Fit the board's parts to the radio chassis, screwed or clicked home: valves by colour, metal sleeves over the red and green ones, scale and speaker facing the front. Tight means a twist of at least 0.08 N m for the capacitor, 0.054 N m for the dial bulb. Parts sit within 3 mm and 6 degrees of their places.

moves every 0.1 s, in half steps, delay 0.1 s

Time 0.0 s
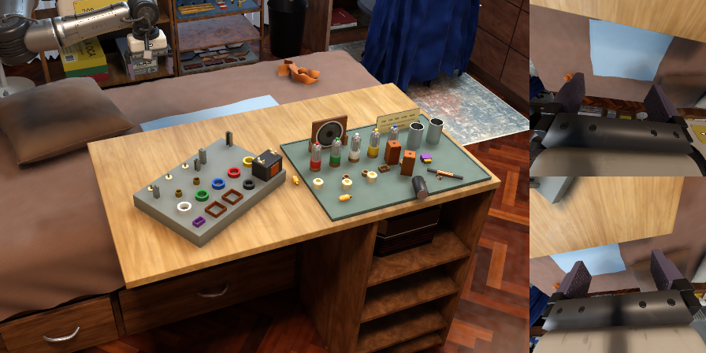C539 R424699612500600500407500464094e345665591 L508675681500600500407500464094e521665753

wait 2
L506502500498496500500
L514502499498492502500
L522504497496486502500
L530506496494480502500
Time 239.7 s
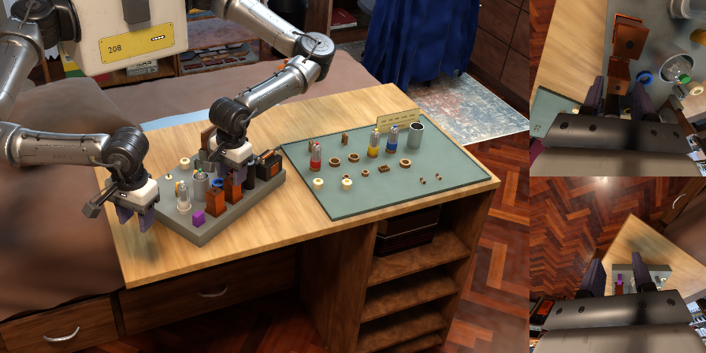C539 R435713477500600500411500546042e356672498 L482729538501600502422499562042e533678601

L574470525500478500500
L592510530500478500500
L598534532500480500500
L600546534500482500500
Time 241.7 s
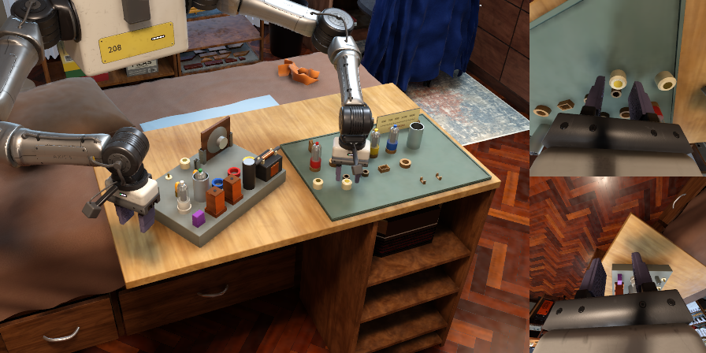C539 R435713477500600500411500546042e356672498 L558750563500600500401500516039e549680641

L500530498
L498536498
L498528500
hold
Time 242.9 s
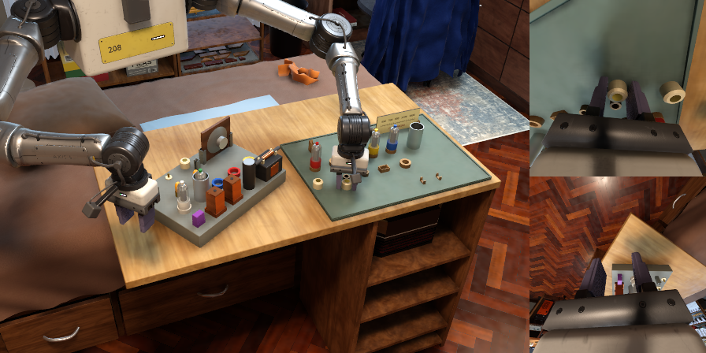C539 R435713477500600500411500546042e356672498 L558757563500600500401500516028e548683639

hold
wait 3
L500474500
L500446500
L500412500500498500500
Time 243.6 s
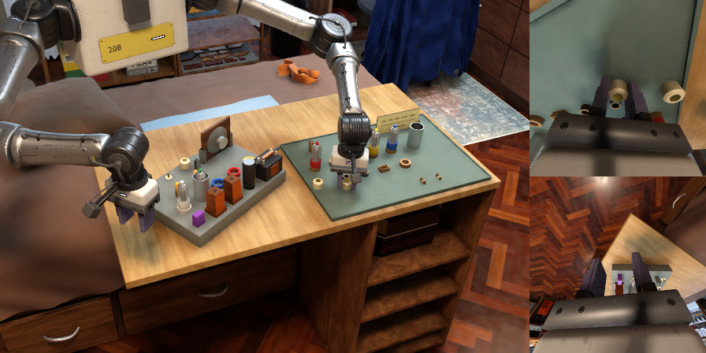C539 R435713477500600500411500546042e356672498 L558755563500600500401500516027e548683639

L496396498500496500500
L478388495500496500500e515450511
L455400493500496502500
L425424491500494502500
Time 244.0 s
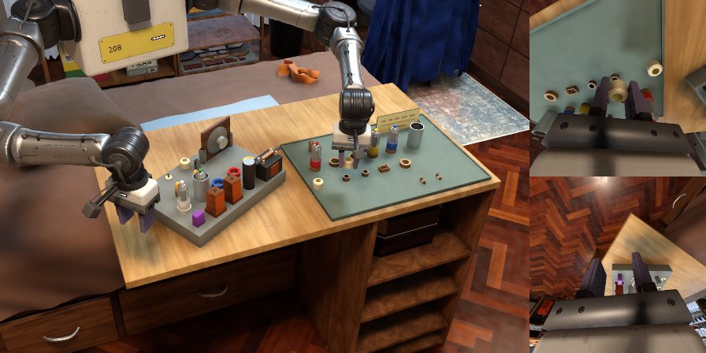C539 R435713477500600500411500546042e356672498 L556735562501600500401501514027e551674643

L401452488500492502500
L385478485502492500500
L381492483502492500500
L381498483500494500500
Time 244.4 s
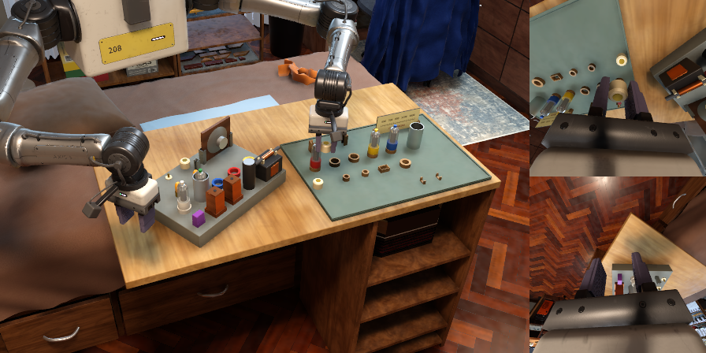C539 R435713477500600500411500546042e356672498 L538723560501600500400501509027e551671641

L381498483500494502500e489508453
L381498483500496502500
L383496483500496502500
L383496485500494500500
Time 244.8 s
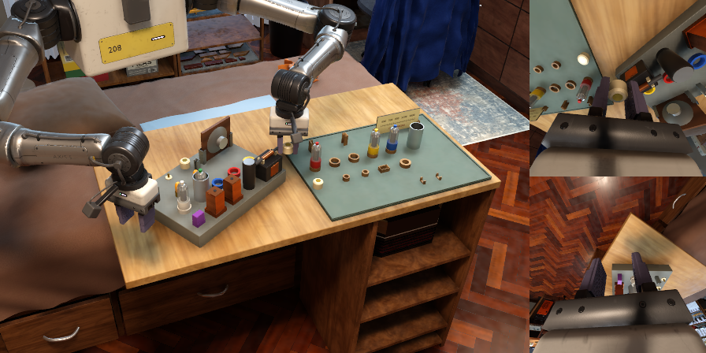C539 R435713477500600500411500546042e356672498 L514723557500600500400500505027e549673630

L383496485500494500500
L381498485500494500500
L381498483500494502500
L383498483500494502500e451514417
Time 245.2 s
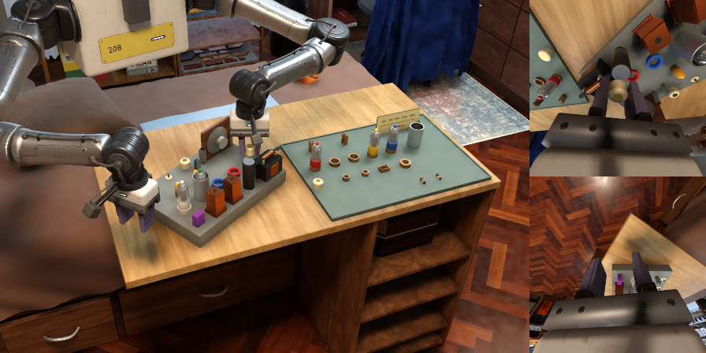C539 R435713477500600500411500546042e356672498 L489722554501600500400501500027e543678616

L383496483500494500500
L383496485500496500500
L383496485500496502500
L381498485500494502500
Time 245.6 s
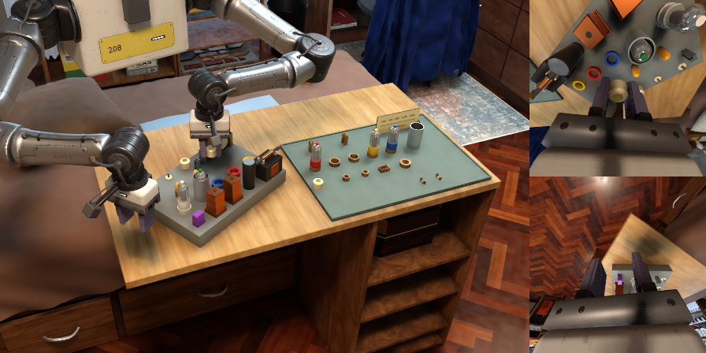C539 R435713477500600500411500546042e356672498 L465721551501600500400501497027e531681599

L383500485500494500500
L385514485500494500500
L393532485498494500500
L419564489
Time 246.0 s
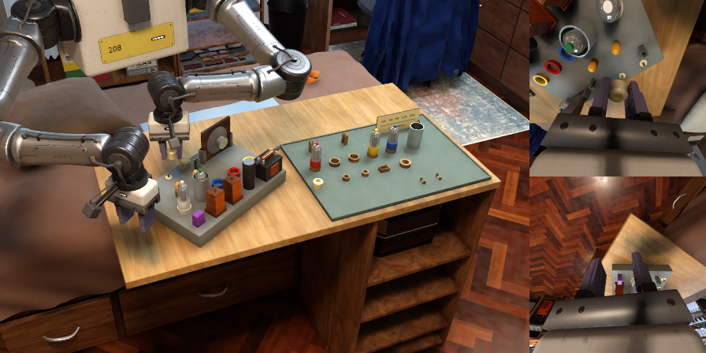C539 R435713477500600500411500546042e356672498 L441722548500600500400500492027e514685583

L447586493e453542491
L476582499e476538503
L492560500e491526509
L500532500
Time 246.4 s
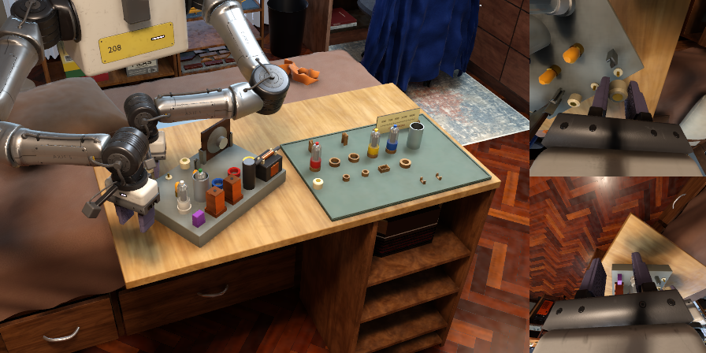C539 R435713477500600500411500546042e356672498 L428737547500600500400500491027e503693580

hold
hold
hold
hold
hold
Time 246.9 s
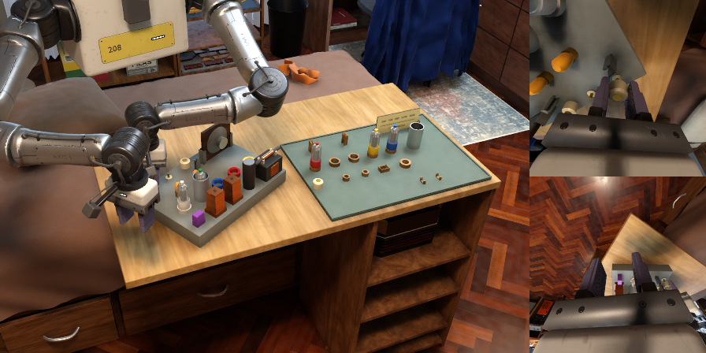C539 R435713477500600500411500546042e356672498 L428741547500600500400500491027e502694581

L500510502
L500520502
L500524502
L500522502
L500522500
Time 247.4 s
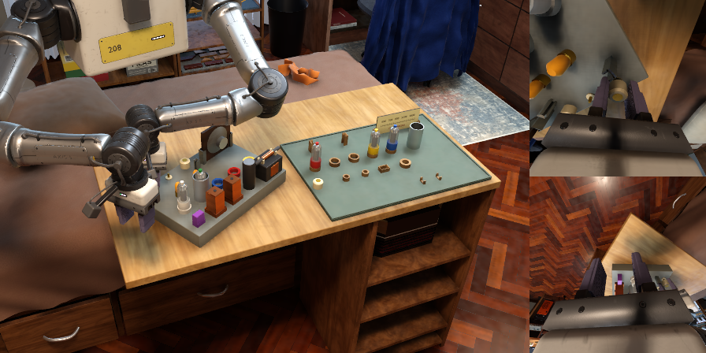C539 R435713477500600500411500546042e356672498 L428744547500600500400500491027e502696582

L500522500
L500520500
L500526500
hold
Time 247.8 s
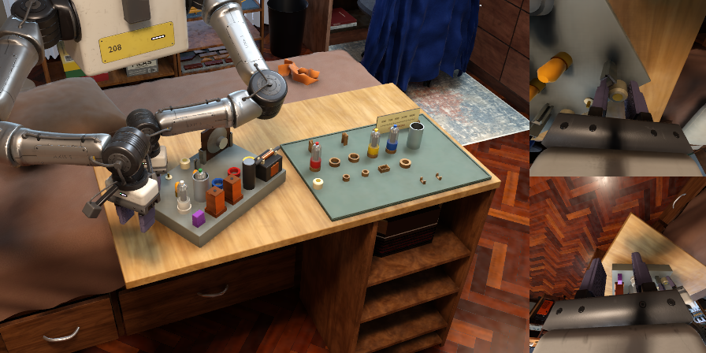C539 R435713477500600500411500546042e356672498 L428747547500600500400500491027e502697582

L500526500
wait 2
L500514500
L500506500502500500511
L500504500
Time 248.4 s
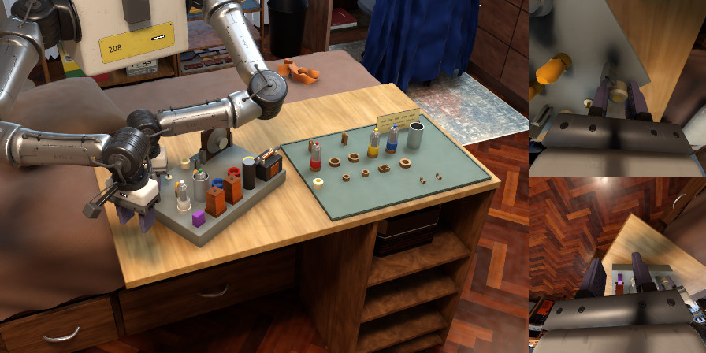C539 R435713477500600500411500546042e356672498 L428747547500600499400500491027e502698582

hold
hold
hold
hold
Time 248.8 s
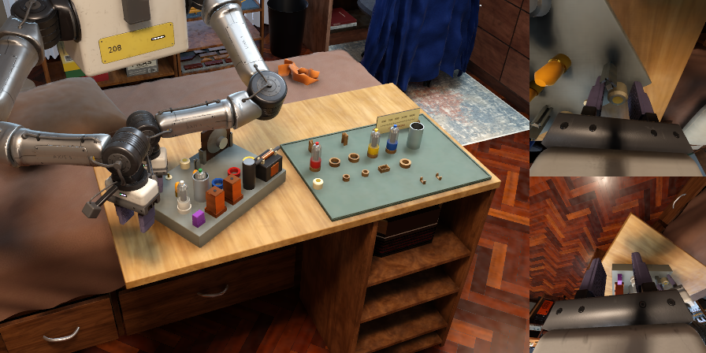C539 R435713477500600500411500546042e356672498 L428748547500600500400500491038e502698582

L500476500
L502450502
L516424505500502500503
L537416512500502500500
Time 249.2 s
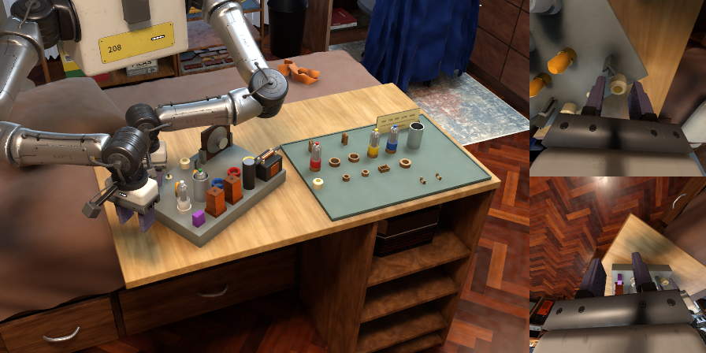C539 R435713477500600500411500546042e356672498 L428741547500600500400500491038e502696582

L567436522500504500500e565458522
L592466532500506500500e583468545
L607488537500506500500e592476564
L611496539500506500500
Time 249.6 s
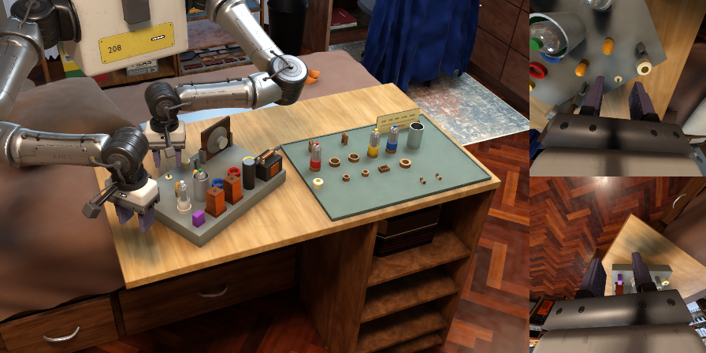C539 R435713477500600500411500546042e356672498 L443729552500600500400500495041e515688586

L611500539
L609500537502504500500
L609498537502504500500
L609498537500506500500
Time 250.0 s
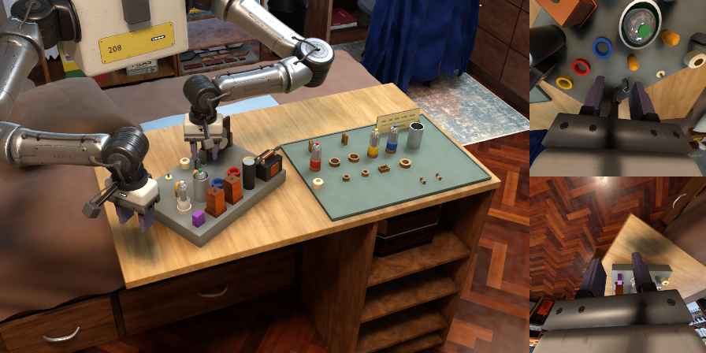C539 R435713477500600500411500546042e356672498 L466729560500600500400500498041e533684603

L609498539500506498500
L609498539500504498500
L609498537500504500500
L609498537500504500500e536464598
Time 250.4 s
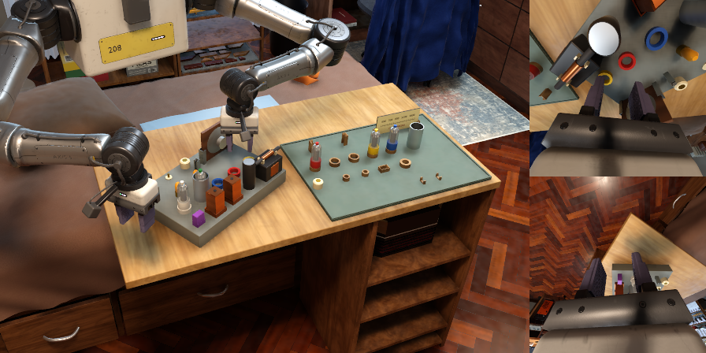C539 R435713477500600500411500546042e356672498 L488729568500600500400500501041e545680623

L609498537500504500500
L609498537500504500500
L609498537500506500500
L609498537
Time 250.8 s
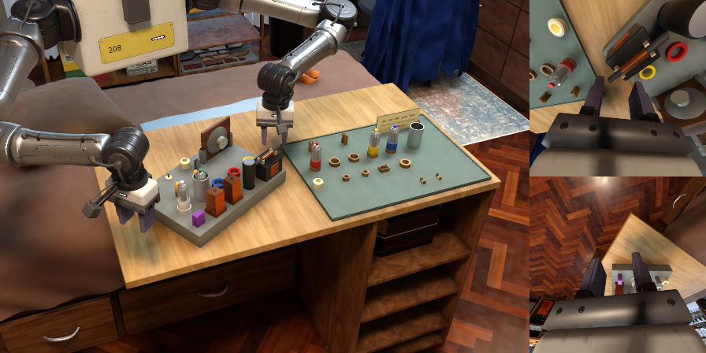C539 R435713477500600500411500546042e356672498 L511728575499600500400499505041e551673643

L609498537502504498500
L609498537502504498500
L607498537500506500500
L609498537
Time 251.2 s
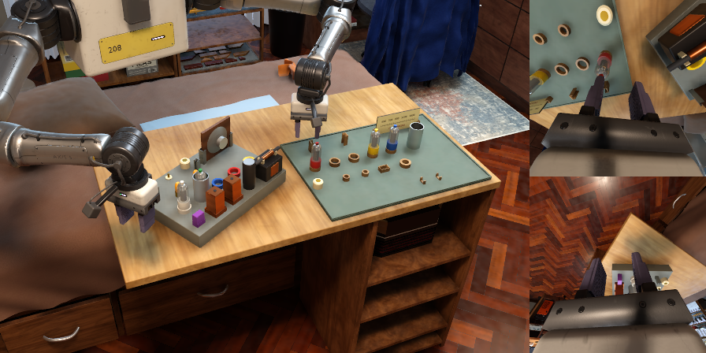C539 R435713477500600500411500546042e356672498 L533728583500600500400500508041e553669659

L609498539500504500500
L609498537500506498500e496480538
L607498537500506498500
L609500537500504498500
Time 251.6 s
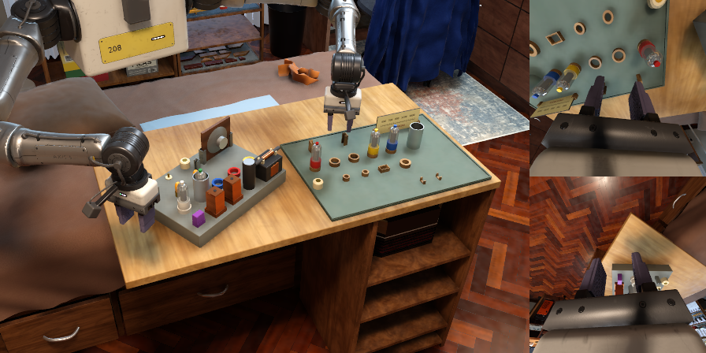C539 R435713477500600500411500546042e356672498 L556727591500600500401500512041e552665670

L607510537500504500500
L598518534500506500500
L574524525
L547526517
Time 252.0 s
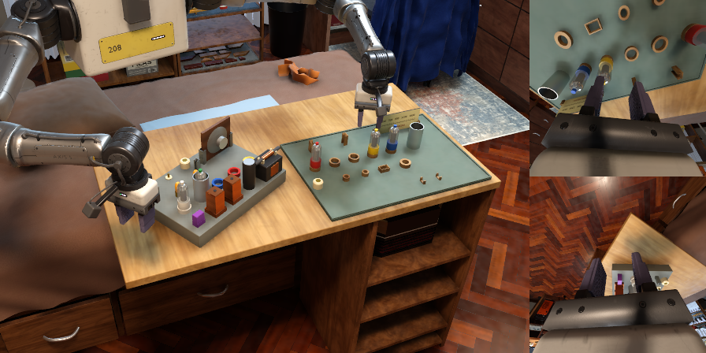C539 R435713477500600500411500546042e356672498 L577729598499600500401499515041e551664673

L522518507
hold
L500500498
hold
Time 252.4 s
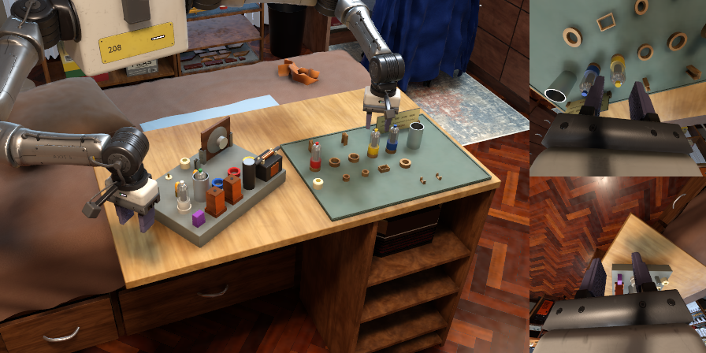C539 R435713477500600500411500546042e356672498 L581732599500600500401500516041e551665672

L500502500
L500516500
L498532500
L498546500
L498548502
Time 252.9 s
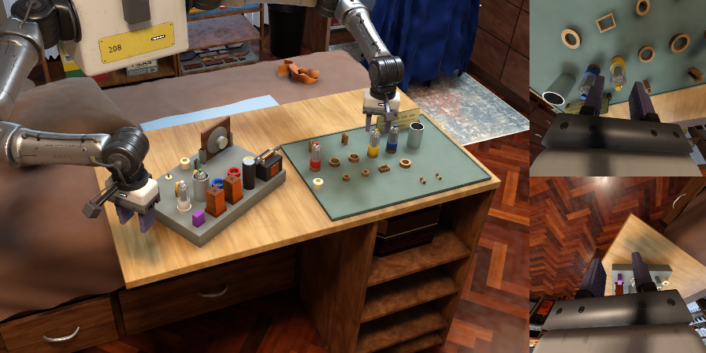C539 R435713477500600500411500546042e356672498 L581735599500600500401500515041e551667672

L500540502
L500528500
L500514498
L500504500500502500500
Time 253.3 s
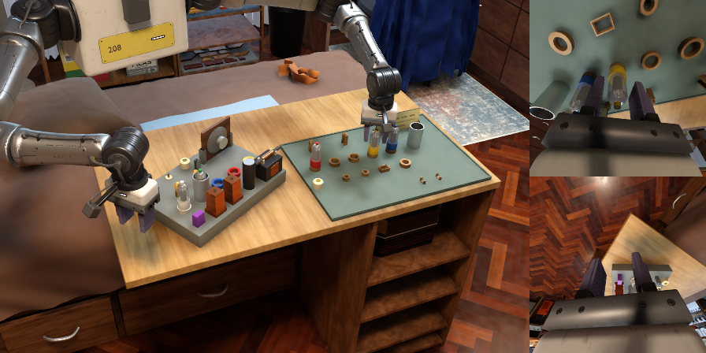C539 R435713477500600500411500546042e356672498 L581744599500600500401500515041e551670670

hold
L500500500500500500460
L500500500
hold
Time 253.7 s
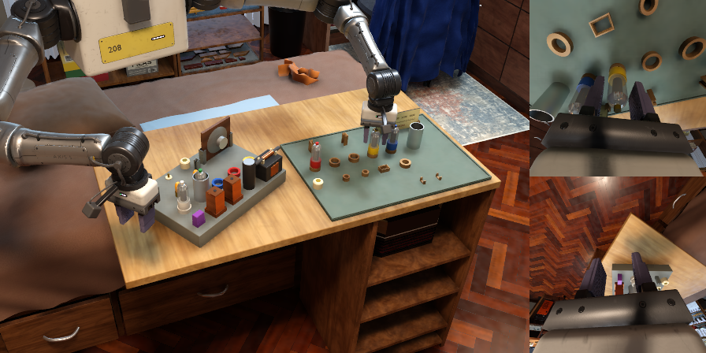C539 R435713477500600500411500546042e356672498 L581744599500600500401500516041e551670670

hold
hold
hold
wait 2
L500476500500502500500
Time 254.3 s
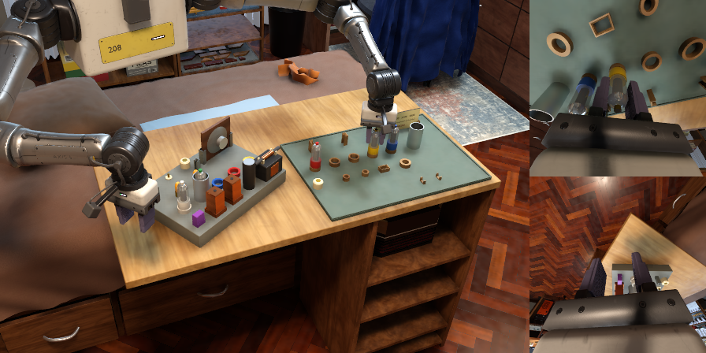C539 R435713477500600500411500546042e356672498 L581744599500600500401500516027e551670670

L498448498500504500500e503474510
L492416497500508500500
L480402493500512500500
L451408487500518500500
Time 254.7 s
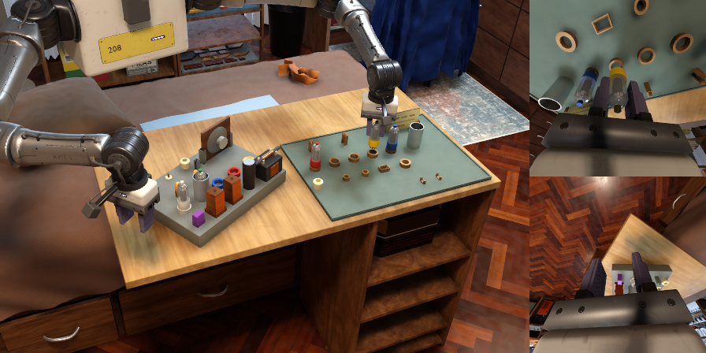C539 R435713477500600500411500546042e356672498 L580735599500600500402500519027e552666672

L423428479500520500500
L402456472500520500500
L392480469500518502500
L386494467500518502500
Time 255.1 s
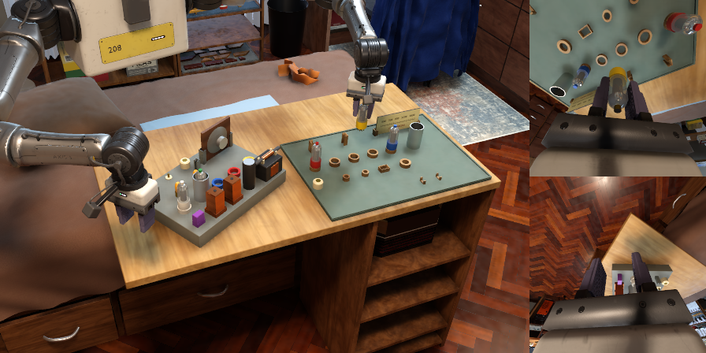C539 R435713477500600500411500546042e356672498 L567719595501600500405501531027e551662675

L386498467500516500500
L384498469500516500500e506506464
L386498469500516502500e507504455
L388496469500516502500
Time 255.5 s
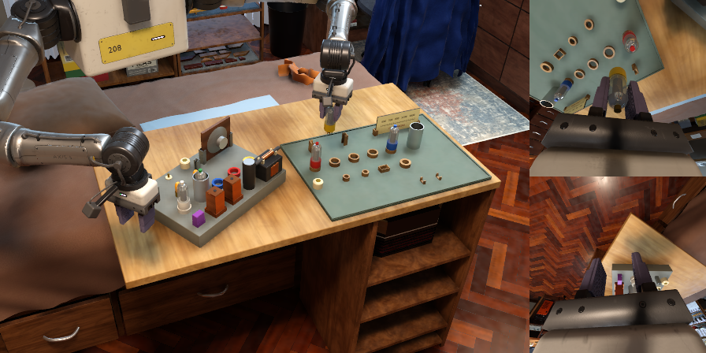C539 R435713477500600500411500546042e356672498 L543718589501600500409501543027e552663670

L388498469500516502500
L386496467500516500500
L386496467500516500500
L386498467500518500500e496516406
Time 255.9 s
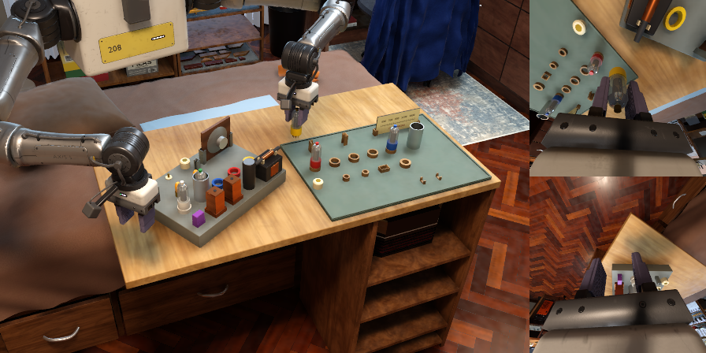C539 R435713477500600500411500546042e356672498 L520718583500600500415501553027e553666658

L392504471500518502500e490516404
L404528474500514502500
L423552479500508502500
L451562487500504500500
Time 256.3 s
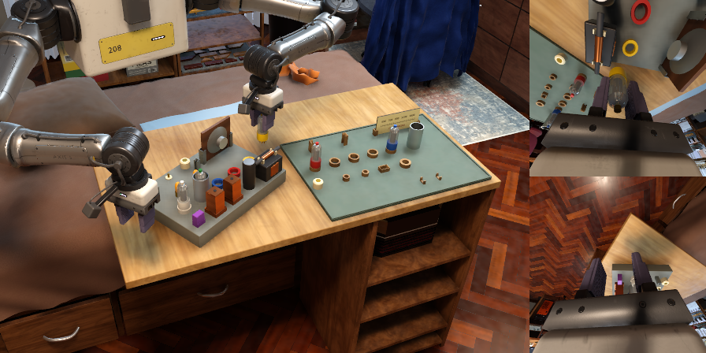C539 R435713477500600500411500546042e356672498 L498719577500600500422500562027e551670639

L480552495
L496530500
hold
hold
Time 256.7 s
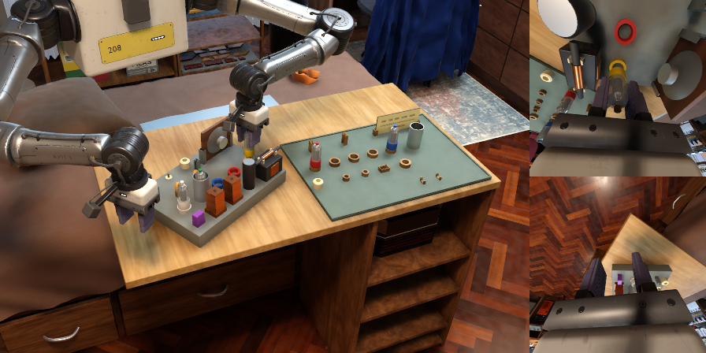C539 R435713477500600500411500546042e356672498 L491730575500600500423500564027e549677633

hold
L500508500
L500518502
L500524502
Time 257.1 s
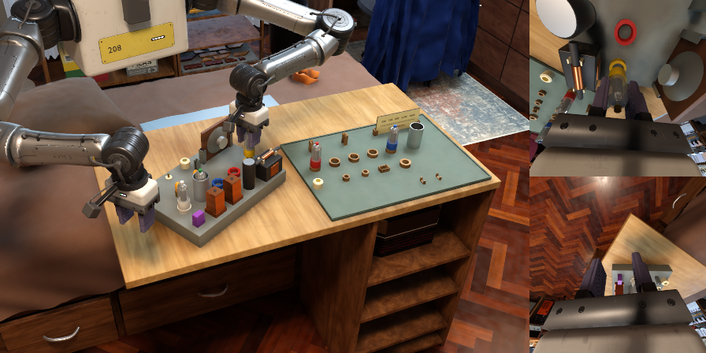C539 R435713477500600500411500546042e356672498 L491730575500600500423500563027e549677633

L500522500
L500520498
L500524498
L500528500
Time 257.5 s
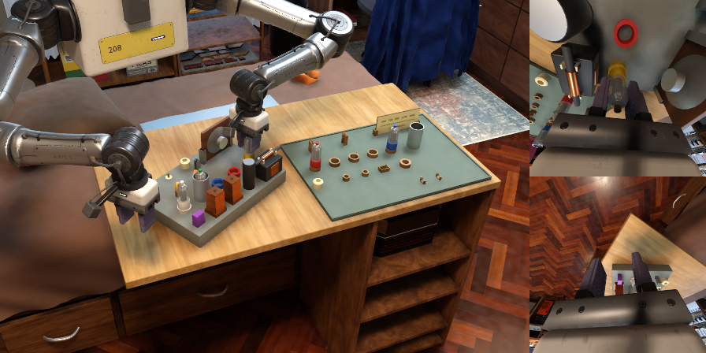C539 R435713477500600500411500546042e356672498 L491734576500600500423500564027e548679633

L500528500
L500526500
hold
hold
L500514500
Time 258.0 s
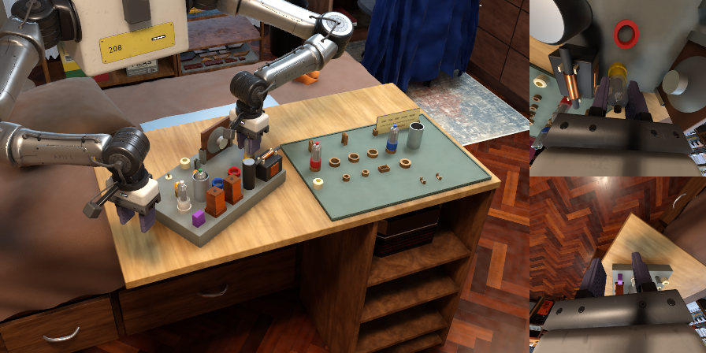C539 R435713477500600500411500546042e356672498 L491735576500600500423500564027e548680634

L500506500500500500511
L500504500
hold
hold
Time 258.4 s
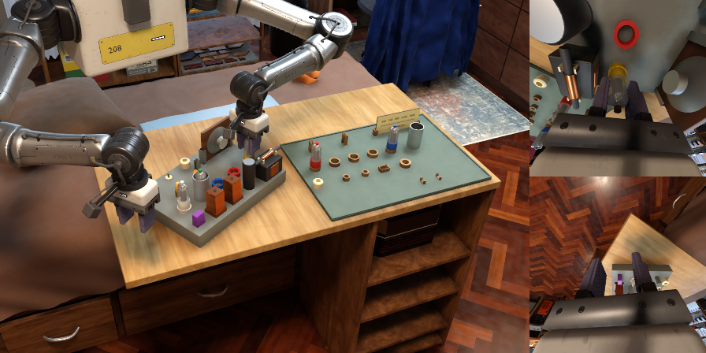C539 R435713477500600500411500546042e356672498 L491735576500600500423500564027e548680634

hold
hold
hold
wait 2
L500476500
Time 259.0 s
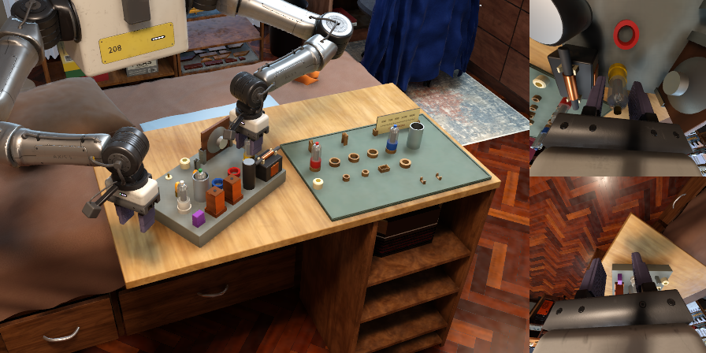C539 R435713477500600500411500546042e356672498 L491736576500600500423500564038e548680634

L500452500500500500503
L506428500e510460499
L516426501e512454507
L540450505e514462529
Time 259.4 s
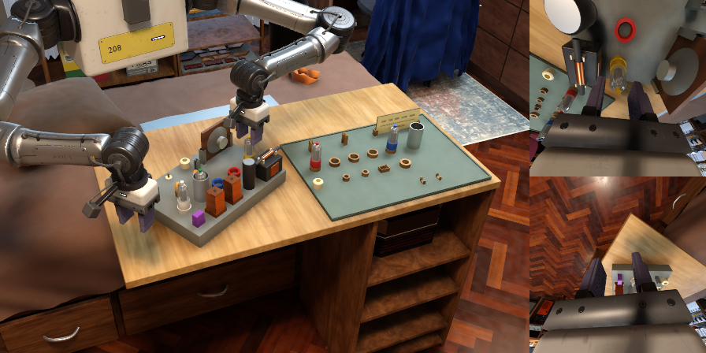C539 R435713477500600500411500546042e356672498 L492725576500600500423500564038e549676634

L569486512e516474557
L591514516e513486573
L603524518
L607528517
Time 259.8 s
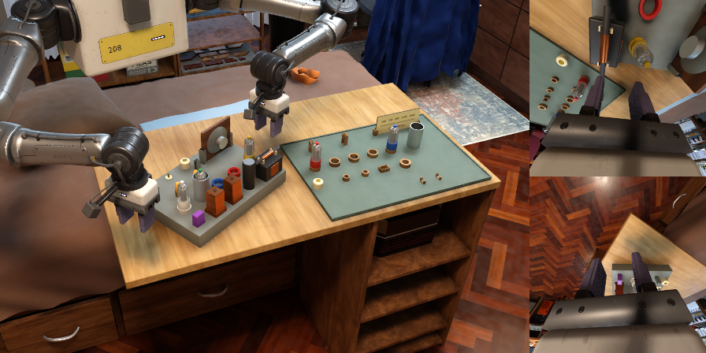C539 R435713477500600500411500546042e356672498 L507722578500600500423500564041e552670643

L607530517
L603530518
L597530516
L577526513
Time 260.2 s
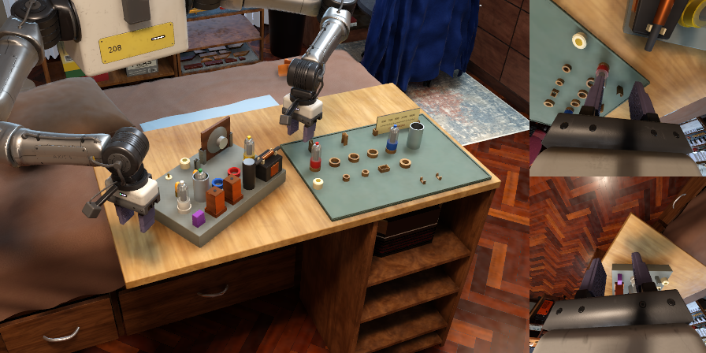C539 R435713477500600500411500546042e356672498 L529728581500600500423500564041e553669657

L553520509
L526512504
hold
hold
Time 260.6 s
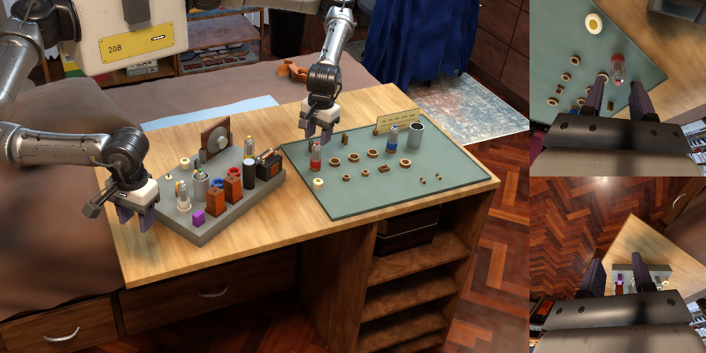C539 R435713477500600500411500546042e356672498 L538732583500600500423500564041e552669661

hold
L498516498
L500532498
L498548498
L498548500
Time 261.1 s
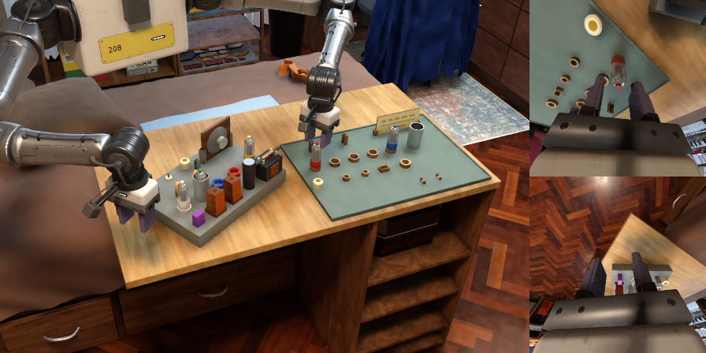C539 R435713477500600500411500546042e356672498 L538735583500600500423500564041e552670661

L500540500
L500528500
Le502496496
L500504500
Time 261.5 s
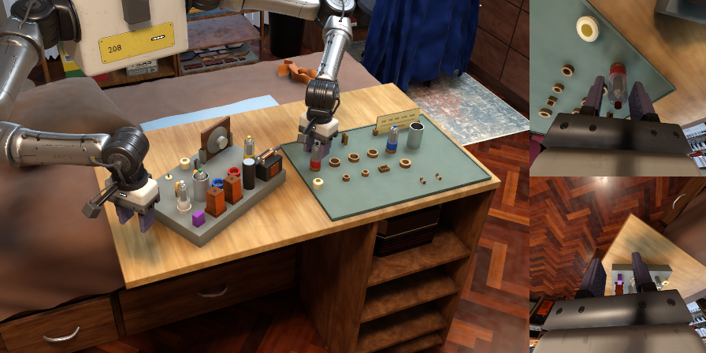C539 R435713477500600500411500546042e356672498 L538744582500600500423500564041e552673659

hold
L502500500500498500460
hold
L500500500500500500500
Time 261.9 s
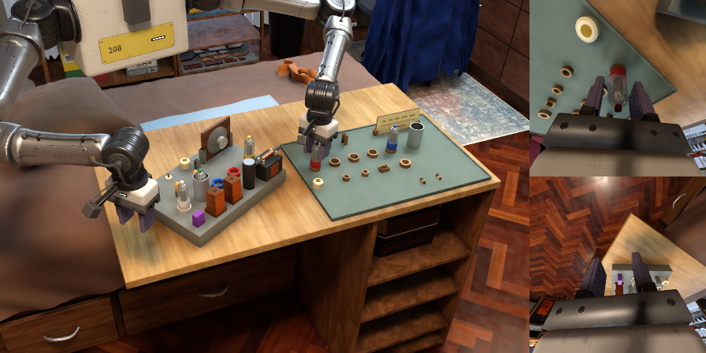C539 R435713477500600500411500546042e356672498 L538744582500600500422500563041e552672659

hold
hold
hold
hold
hold
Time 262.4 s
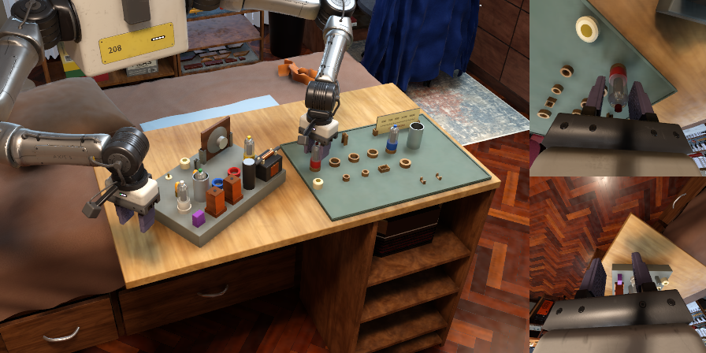C539 R435713477500600500411500546042e356672498 L538744582500600500422500563034e552672659

hold
hold
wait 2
L500476500
L500450500
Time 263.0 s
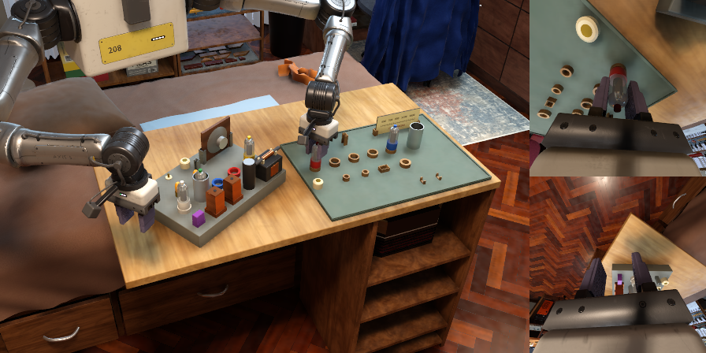C539 R435713477500600500411500546042e356672498 L538744582500600500422500563027e552672659

L498418500
L492398499
L473394490
L451406481
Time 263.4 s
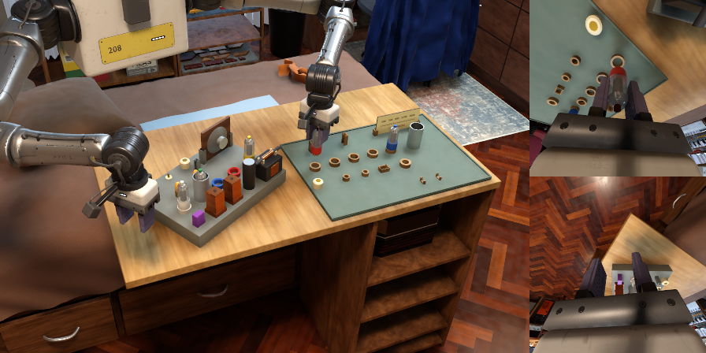C539 R435713477500600500411500546042e356672498 L537729582500600500422500563027e553667661

L424432473
L404458466
L393480463e499502422
L389490461e494502410
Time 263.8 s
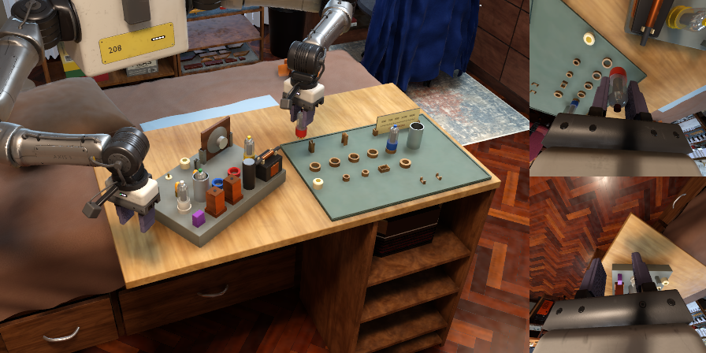C539 R435713477500600500411500546042e356672498 L523714578500600500422500563027e553665653

L389494461
L391496461
L393508463
L398522464
